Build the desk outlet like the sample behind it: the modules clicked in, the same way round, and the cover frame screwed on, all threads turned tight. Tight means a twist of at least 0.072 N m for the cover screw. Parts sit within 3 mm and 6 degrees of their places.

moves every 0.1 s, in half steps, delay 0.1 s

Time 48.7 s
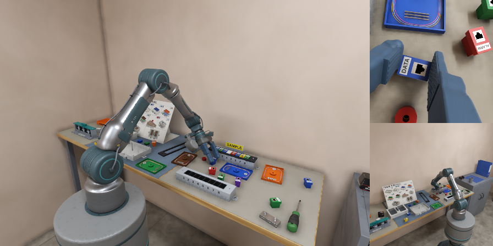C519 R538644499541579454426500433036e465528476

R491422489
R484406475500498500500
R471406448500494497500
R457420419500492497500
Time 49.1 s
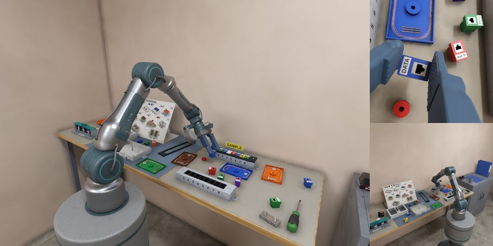C519 R535627494543579455427501431036e457518467

R446446396499488499500
R441472387497488500500
R440494385497488500500
R439506387499488501500
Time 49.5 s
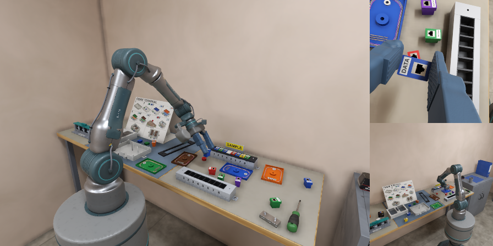C519 R524620472548578459434501425036e443506448

R443522397500490503500
R452536415500492503500
R471546446
R485544476498498501500
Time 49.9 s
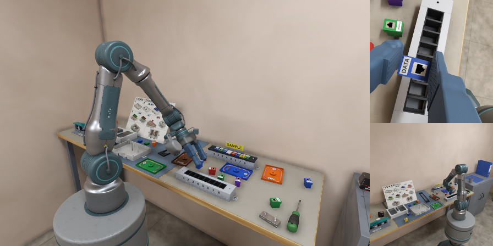C519 R514628455549579463439501421036e437503440

R495528494
hold
hold
hold
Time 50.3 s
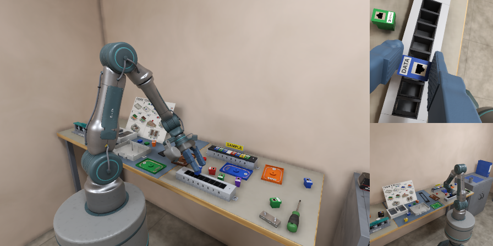C519 R514631454549579462439500421036e439504441

R496500498
R494500499
R493502501
R494504499
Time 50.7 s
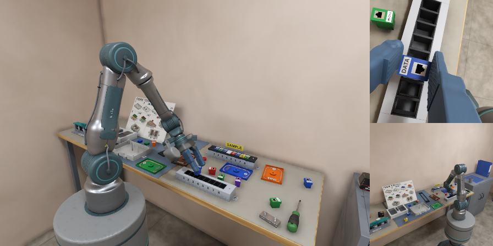C519 R514631454549579462439500421036e439504442

R496510498
R496512498
R497514500
R497514500
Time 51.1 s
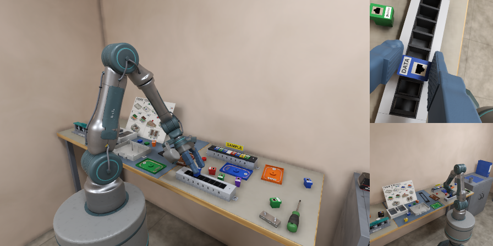C519 R513634454549579462439500421036e441504443

R499514498
R499510498
R499508498
R497506500
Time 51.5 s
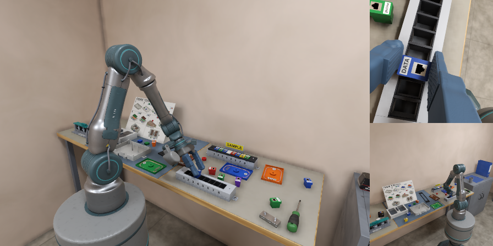C519 R513636454549579462439500421036e443505445

hold
hold
hold
hold
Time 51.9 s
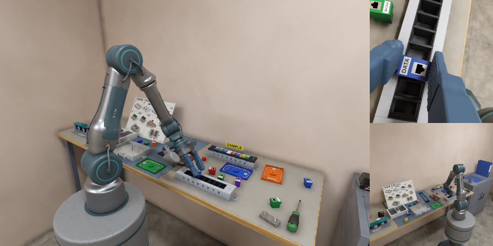C519 R513637454549579462439500421036e444506446

R497498500500500500500
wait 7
R497498500500500500511
hold
hold
hold
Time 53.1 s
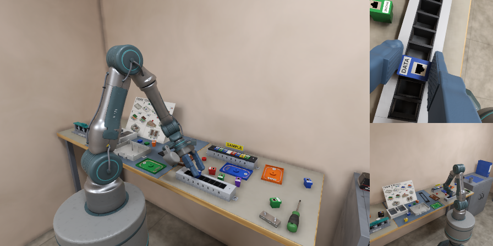C519 R513637455549579462439500421048e444506446

hold
R498488497
R496472495502500499504
R493468495510500513500
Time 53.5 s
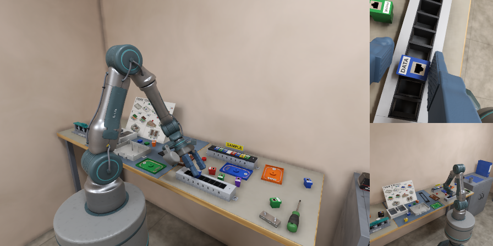C519 R513635454549579462439500421052e442505444

R490476500523500533500
R491488505533500545500
R492498509538500549500
R491506512540500550500
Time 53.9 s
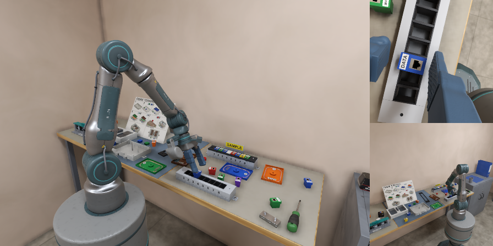C519 R512632455525595480438499421052e438503435

R490508513540498550500
R499506521531498536500
R512504531516498518500
R515510529
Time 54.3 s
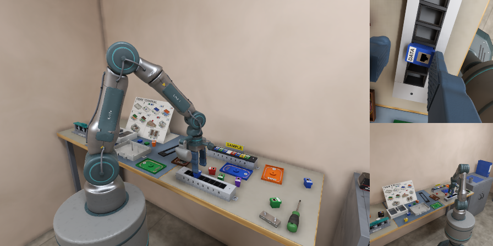C519 R513634459501600500439500421052e447505434

R508518517
R501522504
R497522500
R498520501
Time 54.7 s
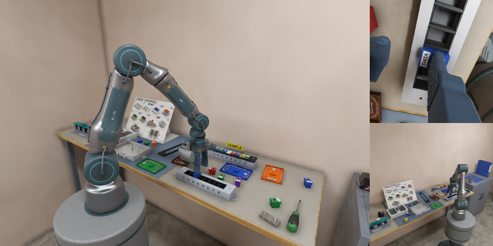C519 R514637461500600500439500421052e451506436

R498520501
R498520501
R498518501
R498516501
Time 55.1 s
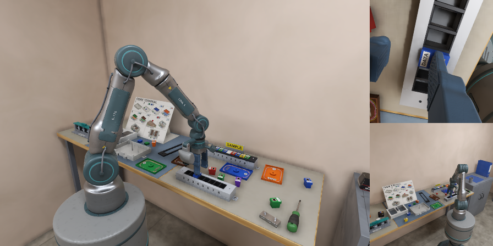C519 R514639461500600500439500421052e452507437

R498518501
R498520501
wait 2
R498498501
R498476501
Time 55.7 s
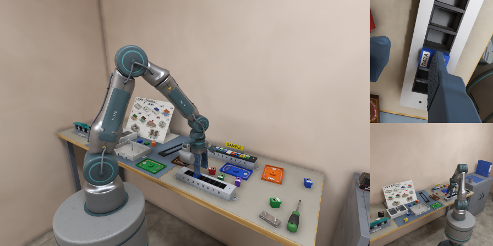C519 R514639461500600499439499421052e452507437

R500452500502498499500
R509440495502496499500
R546440490502490499500
R588452487500486500500
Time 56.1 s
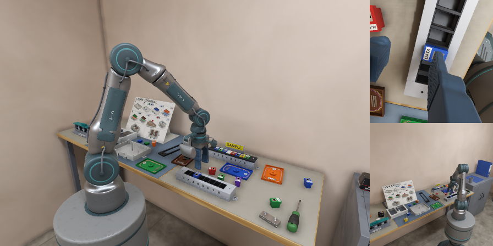C519 R518629461501600500442501419052e448505435

R613484485500482500500
R611516485500484500500
R574540489500488500500
R534546494
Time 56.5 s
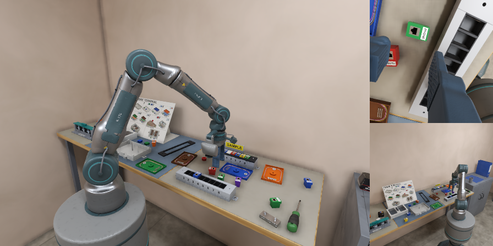C519 R540632458499600501451500413052e464512436

R505530497
R499510498
hold
hold
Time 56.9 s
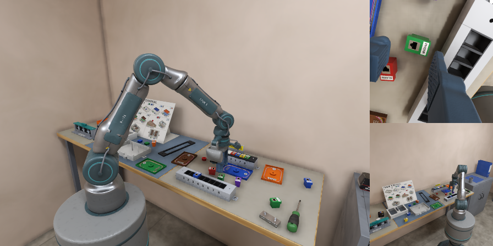C519 R540634458500600500451500413052e466513437

R498514501
R500530500
R500546500
R500550500
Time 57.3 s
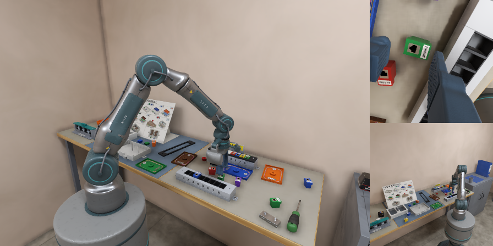C519 R541641459500600500451500413052e470515438

R497542499
R497528499499500498492
R498512501
R502502503
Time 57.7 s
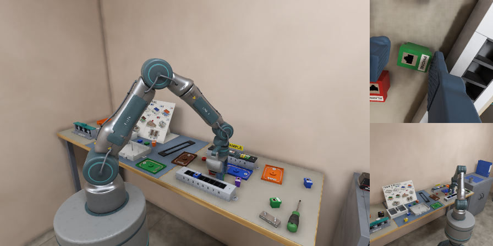C519 R541647459500600500451500413043e473517439

R502498503
hold
hold
R497496499502500499460
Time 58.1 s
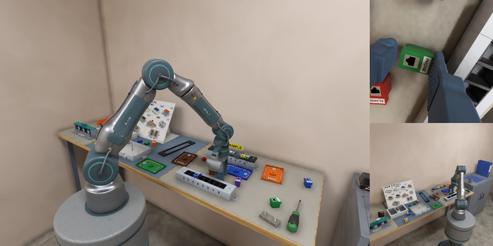C519 R541647459500600500451500413039e474518440

R497496499502500499460
R497496499500500500490
R497498499500500500490
R497498499500500500490
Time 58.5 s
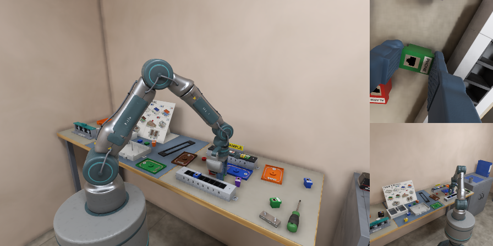C519 R541647459500600500451500413036e473518439

hold
R499496498
hold
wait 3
R497476499
